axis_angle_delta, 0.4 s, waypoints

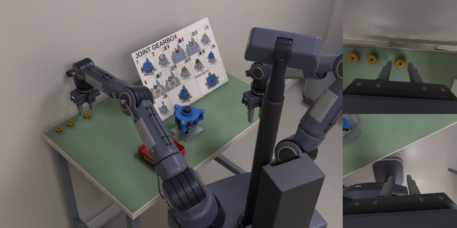R 298 -193 132, 0 0 -100, 3 -100 0, 35. L 695 352 37, 13 5 -99, 35 -94 0, 42. Base. Camera -775 595 1282, 69 -29 -66, -39 -92 0

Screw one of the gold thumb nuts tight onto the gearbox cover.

right position: 0.0 0.0 0.0; rotation: 0.97 0.23 -0.01 0.1
left position: 0.1 -0.1 -2.0
base: 0.0 0.0 0.0
